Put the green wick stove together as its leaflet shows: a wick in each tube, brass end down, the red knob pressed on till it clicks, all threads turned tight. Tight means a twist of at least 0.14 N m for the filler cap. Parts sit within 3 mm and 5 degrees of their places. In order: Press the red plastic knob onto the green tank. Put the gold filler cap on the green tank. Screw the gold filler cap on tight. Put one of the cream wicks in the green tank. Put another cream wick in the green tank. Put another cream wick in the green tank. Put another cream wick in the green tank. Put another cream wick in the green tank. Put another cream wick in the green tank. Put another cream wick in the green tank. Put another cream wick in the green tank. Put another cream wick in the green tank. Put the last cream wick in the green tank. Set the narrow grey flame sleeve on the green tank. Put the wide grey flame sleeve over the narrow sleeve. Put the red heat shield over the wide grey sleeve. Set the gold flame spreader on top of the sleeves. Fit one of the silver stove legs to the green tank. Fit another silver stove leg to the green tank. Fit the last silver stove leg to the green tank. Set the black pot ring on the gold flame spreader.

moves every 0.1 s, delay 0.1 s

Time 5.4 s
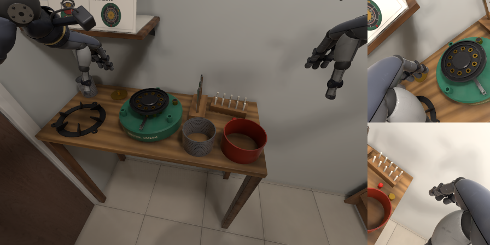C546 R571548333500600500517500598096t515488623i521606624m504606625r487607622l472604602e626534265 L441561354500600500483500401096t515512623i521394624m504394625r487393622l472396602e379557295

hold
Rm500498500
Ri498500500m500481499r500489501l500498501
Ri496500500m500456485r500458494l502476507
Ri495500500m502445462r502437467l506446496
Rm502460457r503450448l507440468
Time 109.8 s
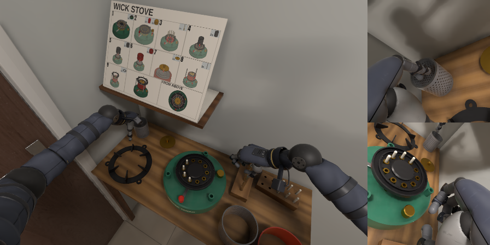C546 R556642329492599507427490568009t517530606i518564608m506544574r490540566l478540559e618600243 L439656391500600500479500402095t515508624i524398626m506398626r490460566l478461560e401600294

R552523497500515500500
R551526497500515500500
R549529496500515500500
R547532496500515499500
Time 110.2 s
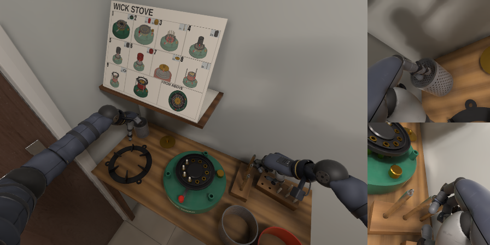C546 R578653328494599508444490582009t517530606i518564608m506544574r490540566l478540559e623596232 L439656391500600500479500402095t515508624i524398626m506398626r490460566l478461560e401600294

R544534495500514499500
R540535495500513500500
R531530496500511500500
R519522497500508499500
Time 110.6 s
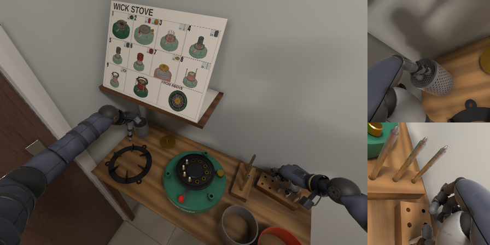C546 R595667326495599509461490592009t517530606i518564608m506544574r490540566l478540559e623597227 L439656391500600500479500402095t515508624i524398626m506398626r490460566l478461560e401600294

R509513498500504499500
hold
hold
hold
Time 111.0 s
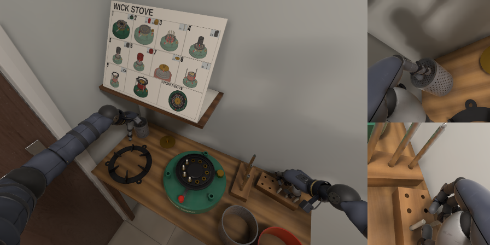C546 R597670326496600509464490593009t517530606i518564608m506544574r490540566l478540559e622598226 L439656391500600500479500402095t515508624i524398626m506398626r490460566l478461560e401600294

R500504500t500502500i500499500
R500509500t500503499i500498499m500500498r500500498l501500498
R500512500t500501500i500499500m500500501r499500500l501499500
R500510500t500502499i500498499m500500499r500500498l501500499
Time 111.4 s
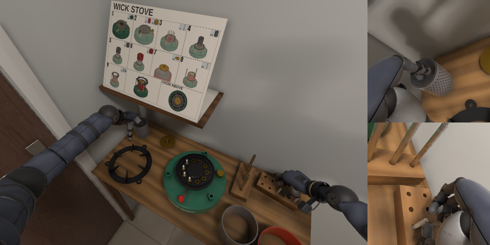C546 R597673326496600509464490593006t517532606i518563607m506544573r490540565l479539558e621600227 L439656391500600500479500402095t515508624i524398626m506398626r490460566l478461560e401600294

R500506500m500500497r500500497l500500498
Rt501500500i500499500m500500501r500500501l500500501
Rt500499501i500500501m500500502
Rr500500502l500500502
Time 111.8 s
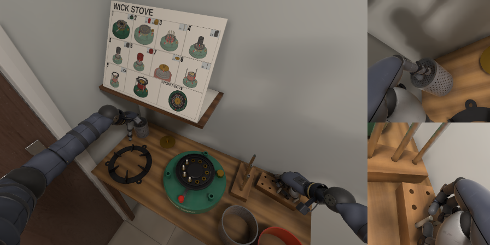C546 R597675326496600509464490593005t518532606i518562608m506543574r490540566l479539559e621600227 L439656391500600500479500402095t515508624i524398626m506398626r490460566l478461560e401600294

Rt500503501i501497501
Rt500505500i501495500
R500500500i500495500
Ri500495500
Ri500495500
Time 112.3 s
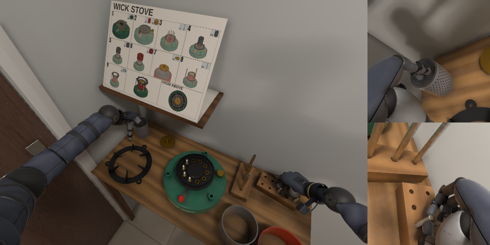C546 R597675326496600509464490593000t518536606i519557608m506543574r490540566l479539560e621600227 L439656391500600500479500402095t515508624i524398626m506398626r490460566l478461560e401600294

Rt500498499i500499499
R500499500t500499498i500499498m500500498r500500498l500500498
R500493500t500502498i500497498m500500497r500500497
R500484500t500503499m500500497r500500497l501500497
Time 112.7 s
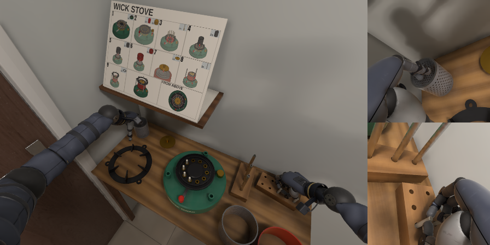C546 R597674326496600509464490593000t517535605i519555607m506544572r490540564l478539558e621600227 L439656391500600500479500402095t515508624i524398626m506398626r490460566l478461560e401600294

R500473500i500498500m500500497r500500497
R498465499m500500497r500501498l500501498
R490460497500497500500
R480461494500494500500r500501499
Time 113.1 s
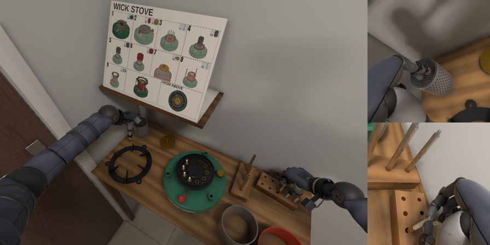C546 R597662326497600509464490593000t517536606i519555608m507544569r490541561l479540556e625594225 L439656391500600500479500402095t515508624i524398626m506398626r490460566l478461560e401600294

R467464492500492500500
R456468493500491500500
R449474496500490501500
R446480500500490501500
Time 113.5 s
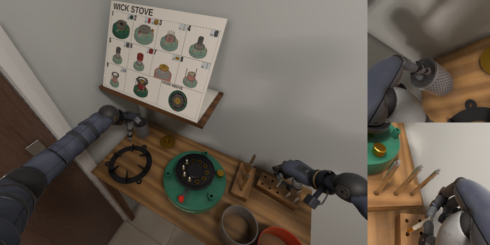C546 R581647323496600509453490588000t517536606i519555608m507544568r490541561l478540555e626592226 L439656391500600500479500402095t515508624i524398626m506398626r490460566l478461560e401600294

R445485504499489500500
R444488509499488500500
R444491514500488501500
R445495518500488501500
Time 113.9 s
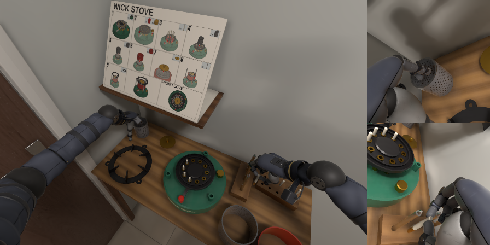C546 R557641325494600508439491579000t517536606i519555608m507544568r490541561l478540555e618602239 L439656391500600500479500402095t515508624i524398626m506398626r490460566l478461560e401600294

R446498521500487500500
R448500524500486500500
R450502527500485500500
R451504530500484501500
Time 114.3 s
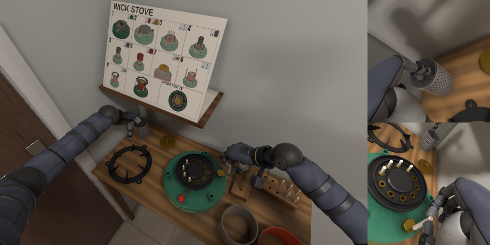C546 R535641334493600506425491565000t517536606i519555608m507544568r490541561l478540555e604608258 L439656391500600500479500402095t515508624i524398626m506398626r490460566l478461560e401600294

R452505532501483501500
R454506532501483500500
R461506528501485500500
R471505522500487501500
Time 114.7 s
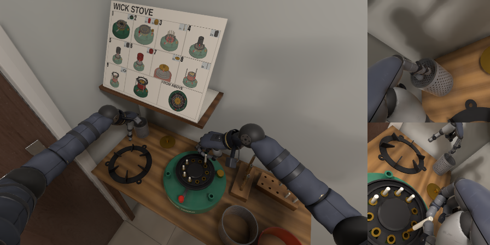C546 R515643348492600504411491544000t517536606i519555608m507544568r490541561l478540555e587606276 L439656391500600500479500402095t515508624i524398626m506398626r490460566l478461560e401600294

R484506513500492501500
R494507506501497500500
hold
R500502499
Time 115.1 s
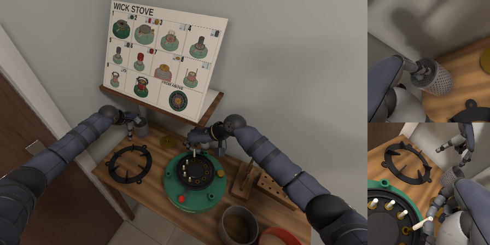C546 R508646353491600503407490535000t517536606i519555608m507544568r490541561l478540555e581605281 L439656391500600500479500402095t515508624i524398626m506398626r490460566l478461560e401600294

hold
R500500500
hold
R499500500
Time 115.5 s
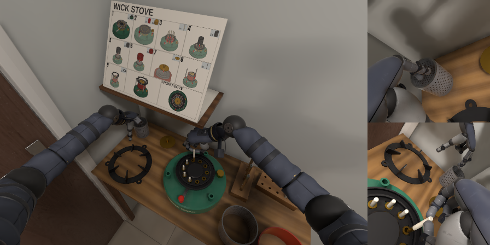C546 R508646353491600503407490535000t517536606i519555608m507544568r490541561l478540555e581605280 L439656391500600500479500402095t515508624i524398626m506398626r490460566l478461560e401600294

R497500499
R497501499
R499502499
R500502500
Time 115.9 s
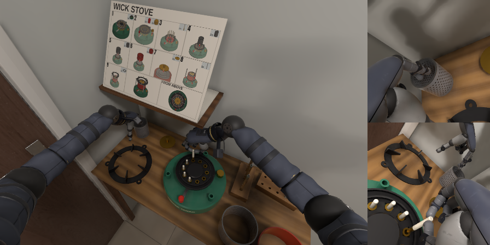C546 R507647352491600504407490535000t517536606i519555608m507544568r490541561l478540555e581606280 L439656391500600500479500402095t515508624i524398626m506398626r490460566l478461560e401600294

hold
hold
hold
R501503499
R501506499
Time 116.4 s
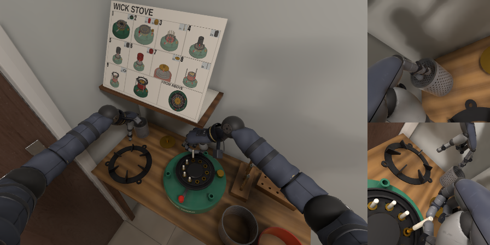C546 R507647352491600504407490535000t517536606i519555608m507544568r490541561l478540555e581606280 L439656391500600500479500402095t515508624i524398626m506398626r490460566l478461560e401600294

R501505499
hold
hold
R501512500
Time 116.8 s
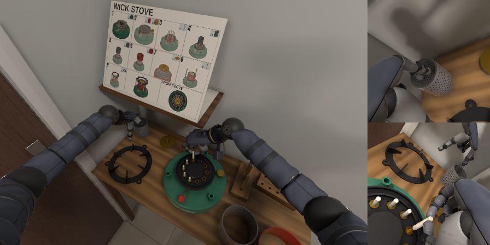C546 R508648352491600504407490535000t517536606i519555608m507544568r490541561l478540555e580606280 L439656391500600500479500402095t515508624i524398626m506398626r490460566l478461560e401600294

R502523500
R501527499
R500523499
R500513500
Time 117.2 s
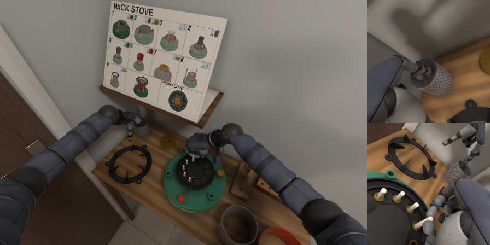C546 R508657352491600503407490536000t517536606i519555608m507544568r490541561l478540555e578609278 L439656391500600500479500402095t515508624i524398626m506398626r490460566l478461560e401600294

R500504500
hold
hold
Rt500501500
Rt500500501i500499500
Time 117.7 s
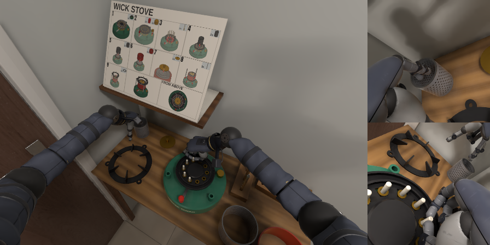C546 R508660352491600504407490535000t517535606i519555608m507544568r490541561l478540555e578609278 L439656391500600500479500402095t515508624i524398626m506398626r490460566l478461560e401600294

Rt500498500i500502500
Rt500497501i500503500
Rt500496500i499504500
Rt500495501i499507500m500500502r500500501l500500501
Rt500498500r500500502l500499502
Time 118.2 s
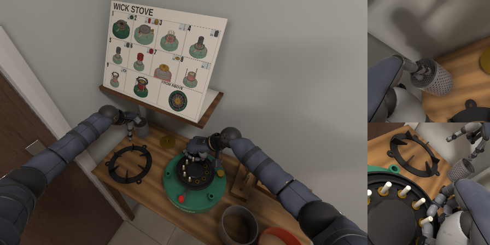C546 R508660352491600504407490536007t517530607i518561608m507543569r490541561l478540556e578609278 L439656391500600500479500402095t515508624i524398626m506398626r490460566l478461560e401600294

Rm500499503r500499503l501499503
Rm500500504r500499503
Rl500500502
R500497500r500500502
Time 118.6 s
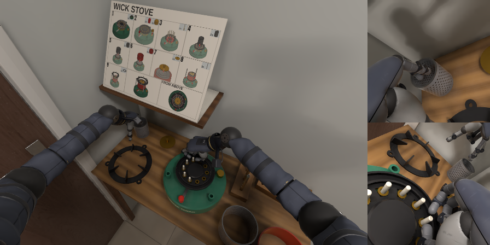C546 R508660352491600504407490536007t517531607i518564608m507543573r491540565l479539559e578609278 L439656391500600500479500402095t515508624i524398626m506398626r490460566l478461560e401600294

R500490500l500500501
R504481500500502500500
R510472500500506500500
R521468500500510500500
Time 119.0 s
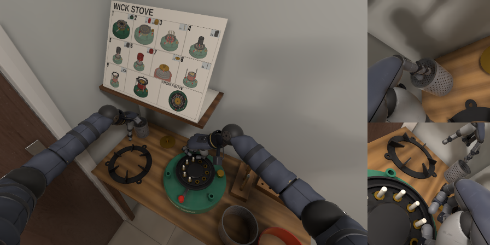C546 R510652352491600504409490539008t517530607i518564608m507543574r491540566l479539559e581608278 L439656391500600500479500402095t515508624i524398626m506398626r490460566l478461560e401600294

R535470499500513500500
R546476497499514500500
R550484494499514500500
R551491492500513500500
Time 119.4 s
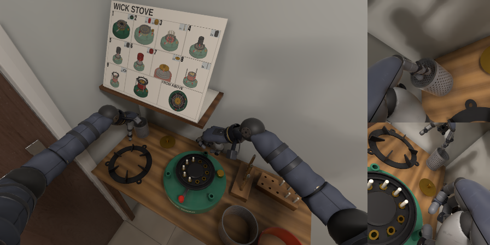C546 R527642351492600505418490557008t517530607i518564608m507543574r491540566l479539559e595606271 L439656391500600500479500402095t515508624i524398626m506398626r490460566l478461560e401600294

R552496490500513500500
R552500488500513500500
R552504487500512500500
R551508487500511500500
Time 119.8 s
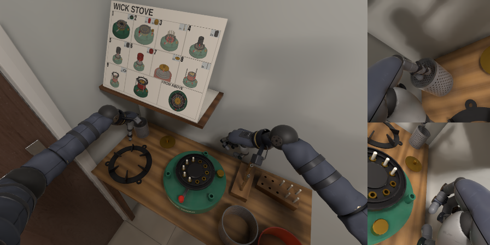C546 R550641347493599507430490571008t517530607i518564608m507543574r491540566l479539559e608604258 L439656391500600500479500402095t515508624i524398626m506398626r490460566l478461560e401600294

R550511486499511500500
R549514486499511500500
R549517486500511500500
R548520486500510500500
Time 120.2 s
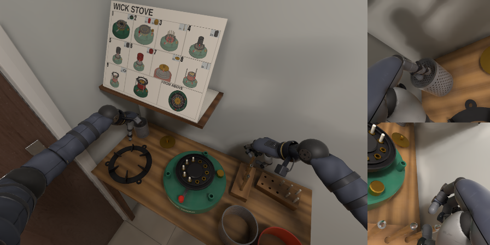C546 R571647341494599508443490581008t517530607i518564608m507543574r491540566l479539559e617601244 L439656391500600500479500402095t515508624i524398626m506398626r490460566l478461560e401600294

R546523487500510499500
R545525488500510499500
R544528489500509500500
R540530491500508500500
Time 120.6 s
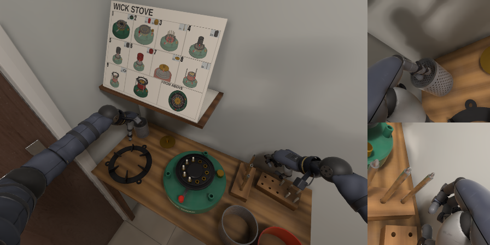C546 R590658336495600509455490589008t517530607i518564608m507543574r491540566l479539559e621599234 L439656391500600500479500402095t515508624i524398626m506398626r490460566l478461560e401600294

R536531494500508500500
R527527496500507499500
R516520498500505499500
R508512500
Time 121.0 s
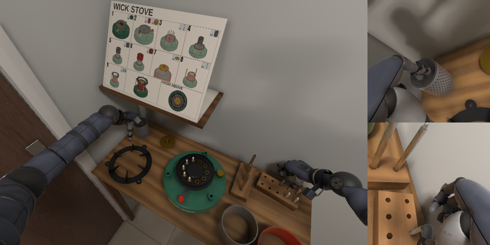C546 R602669334496600509464490593008t517530607i518564608m507543574r491540566l479539559e620601232 L439656391500600500479500402095t515508624i524398626m506398626r490460566l478461560e401600294

hold
hold
hold
hold
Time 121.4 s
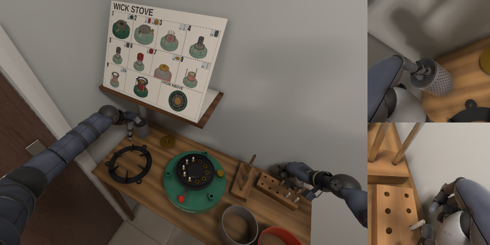C546 R603670334497600509464490593008t517530607i518564608m507543574r491540566l479539559e619601232 L439656391500600500479500402095t515508624i524398626m506398626r490460566l478461560e401600294

R500504500t500502499i500498499
R500509500t501503499i501497499m500500498r500500498l500500498
R499512500t500501499i500498499m499500500r499500500l501500500
R499511500t500500501i500500501m500500501l500500501
Rt500499501i500501501r500500501l500500501
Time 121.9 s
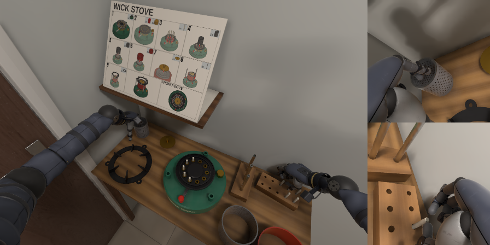C546 R603674334497600509464490593005t517532606i518561607m506543573r490540565l479539559e618603233 L439656391500600500479500402095t515508624i524398626m506398626r490460566l478461560e401600294

R500502499
hold
R500500500
Rt500504500i500495500
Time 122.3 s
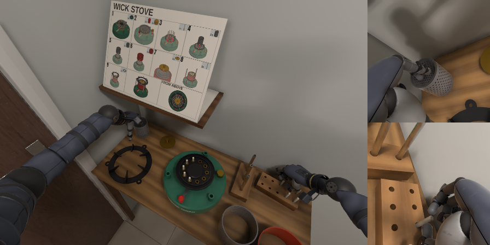C546 R603675334497600509464490593006t517532607i518562608m507543574r490540566l479539560e618603233 L439656391500600500479500402095t515508624i524398626m506398626r490460566l478461560e401600294

Rt500505500
Ri500494500
Ri501494500
Ri501494499
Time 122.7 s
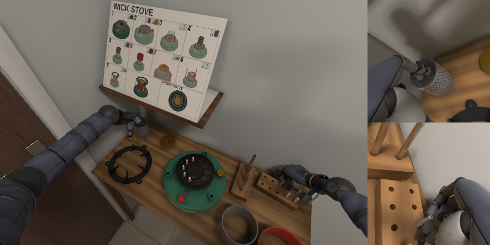C546 R603675334497600509464490593000t517536607i518556609m507543574r490540566l479539560e618603233 L439656391500600500479500402095t515508624i524398626m506398626r490460566l478461560e401600294

Rt500498499i500499499
R500499500t500500498i500499498m500500498r500500498l500500498
R500493500t501503498i501497499m500500497r500500497
R501485500m500500497l501500497
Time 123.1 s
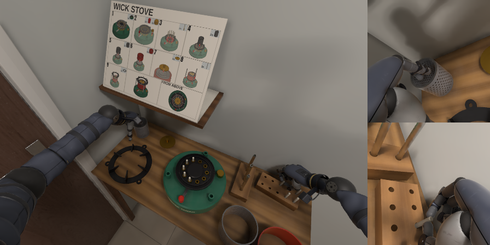C546 R603673334497600509464490593000t518535606i519554608m507544572r490540564l478539558e618603233 L439656391500600500479500402095t515508624i524398626m506398626r490460566l478461560e401600294

R501475500m500500497r500500497
R499468499m500500497r500501498l500501498
R493469496500498500500i500498498
R486474493500496501500
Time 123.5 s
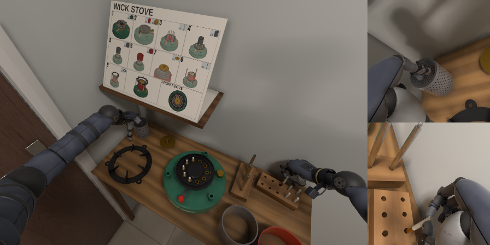C546 R602662333497600509463490592000t518535606i519554608m507544569r490541561l478540555e622598231 L439656391500600500479500402095t515508624i524398626m506398626r490460566l478461560e401600294

R473478488500493501500e509487493
R460479484500491500500
R452480484499491500500
R449482486499491500500
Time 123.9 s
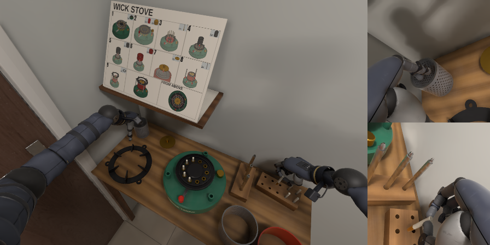C546 R584652327496600508452491587000t518535606i519554608m507543569r490541561l478540555e625594228 L439656391500600500479500402095t515508624i524398626m506398626r490460566l478461560e401600294

R447483491500491501500
R447484494500491501500
R446485497500491500500
R446485500500492500500
